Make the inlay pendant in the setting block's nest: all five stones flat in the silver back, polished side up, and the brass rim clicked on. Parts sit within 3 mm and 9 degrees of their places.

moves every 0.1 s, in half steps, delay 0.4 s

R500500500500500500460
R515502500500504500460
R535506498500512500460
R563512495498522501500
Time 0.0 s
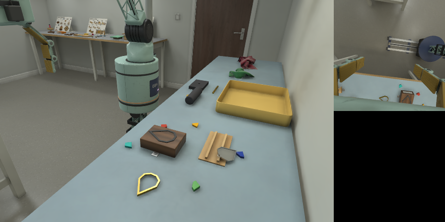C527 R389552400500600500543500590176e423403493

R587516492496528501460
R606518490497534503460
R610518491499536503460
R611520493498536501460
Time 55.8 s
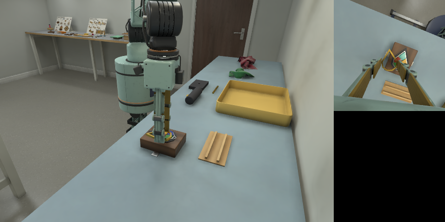C527 R497591395500600498528502596063e481418473

R501506502502502499500
hold
hold
R499504498
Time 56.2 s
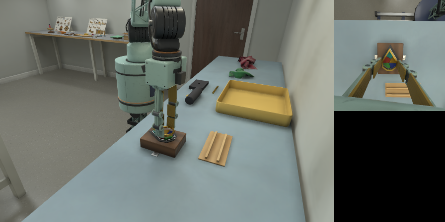C527 R499595404500600499554501584063e483416475

R499510498
R499512498
R500510500
R500506500
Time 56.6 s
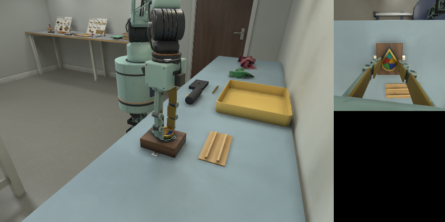C527 R499596404500600500555500583063e483417474

hold
hold
R500504500500500500510
R500504500500500500507
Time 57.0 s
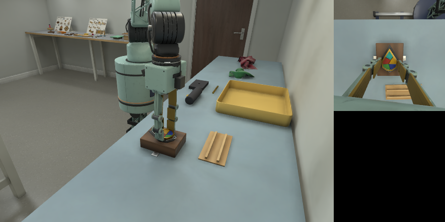C527 R499597404500600500555500583063e483418473

hold
hold
hold
R500498500
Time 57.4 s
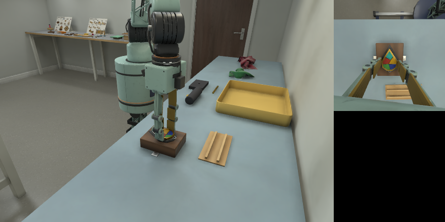C527 R499598404500600500555500583063e483418473

hold
hold
hold
R500492500
R500486500
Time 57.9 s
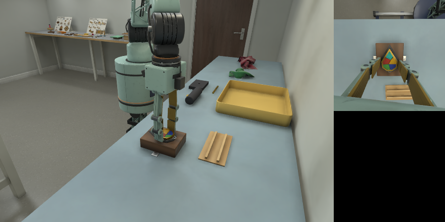C527 R499598404500600500555500583070e483419473

R498486501
R496492501
R498496501
hold
R500500500
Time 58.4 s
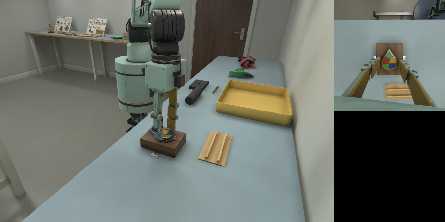C527 R499596404500600500555500583070e483418474

hold
R500500500500502500480
R498500501
hold
R498502501
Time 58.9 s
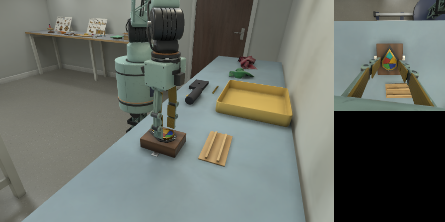C527 R499595404500600500555500583070e482417474

hold
hold
R500502500
R500506500
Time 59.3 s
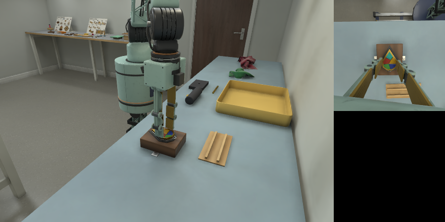C527 R498595404500600500556500583050e482417474

R500508500
R500510500
R500516500
R500522500
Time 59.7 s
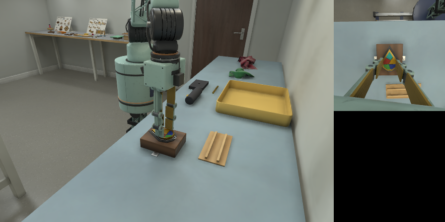C527 R498595404500600500556500583050e482417474

R500528500
hold
hold
R500520500
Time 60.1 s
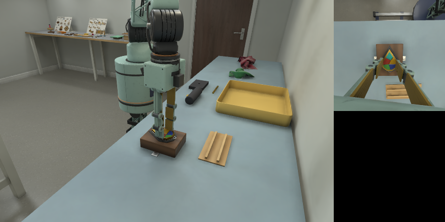C527 R498596404500600500556500583050e482417474

R500514500
R500508500
R500502500
hold
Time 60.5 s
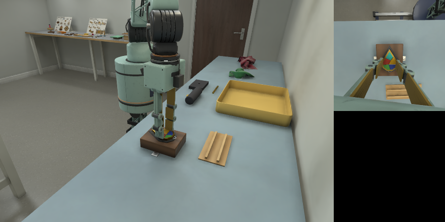C527 R498597404500600500556500583051e482418473

hold
hold
R500498500500500500523
R500496500
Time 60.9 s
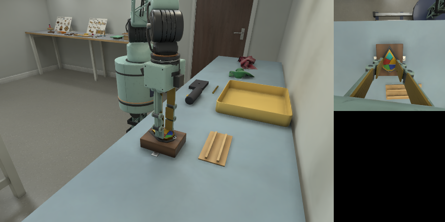C527 R498596404500600500556500583050e482418474

R502496499
R503498497
R503504497
R502510499
R500512500
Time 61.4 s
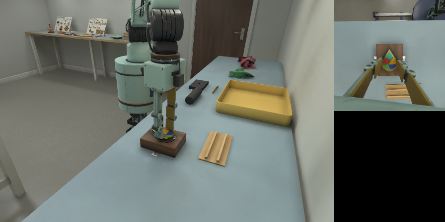C527 R498596404500600500556500583064e482417474

R500508500
R500504500
hold
hold
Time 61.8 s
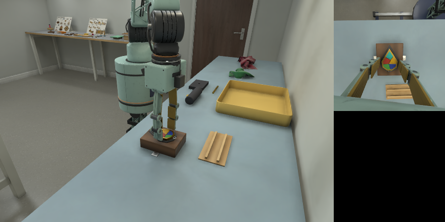C527 R499597404500600500556500583073e482418473

hold
R500500500500500500488
hold
hold
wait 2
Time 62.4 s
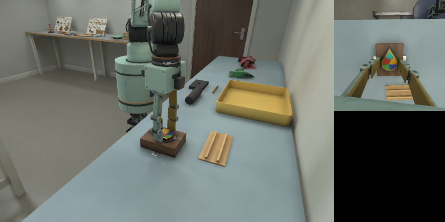C527 R499598404500600500556500583073e483419473

hold
R499500498500500500497
hold
hold
R500498500
R500496500
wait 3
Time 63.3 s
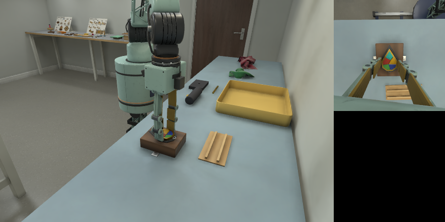C527 R499598404500600500556500583063e483419473

R499502498
R499504498
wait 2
R500500500498500501508
hold
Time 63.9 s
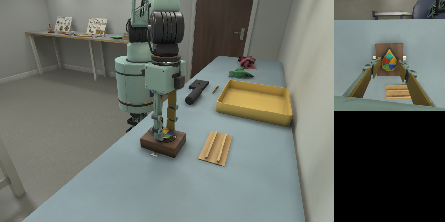C527 R499598404500600500556500583063e483418473

R500500500500500500500
hold
hold
hold
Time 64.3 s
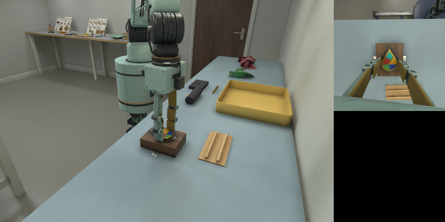C527 R499598404500600499556500583069e483418473

R500490500500500500520
R500474500
R500454500
R500442500
R500430500
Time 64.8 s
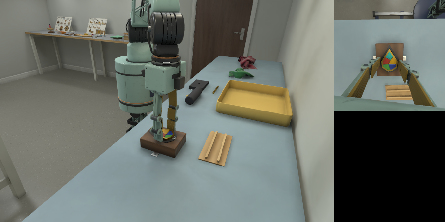C527 R499598404500600500556500583071e483418473

R500424500
R500434500
R500452500
R500470500
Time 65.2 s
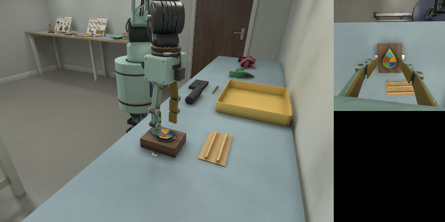C527 R499589404500600499556500583091e481413478

R500484500
R500494500
hold
hold
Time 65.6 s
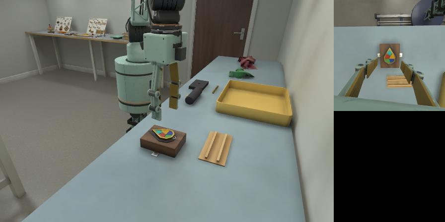C527 R499575404500600499556501583091e480406486

hold
hold
hold
hold
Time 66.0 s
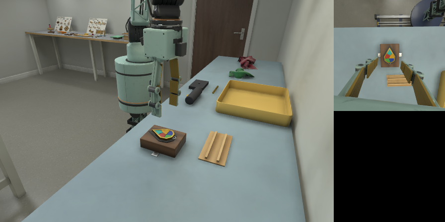C527 R499573404500600500556500583091e479406487

hold
hold
hold
hold
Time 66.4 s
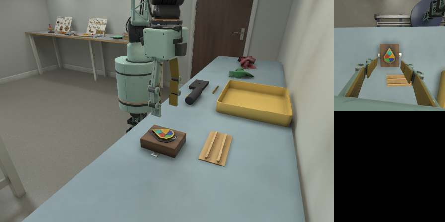C527 R499573404500600500556500583091e479406486

hold
hold
hold
hold
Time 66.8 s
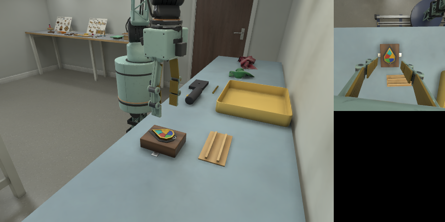C527 R499573404500600500556500583091e479406486

done
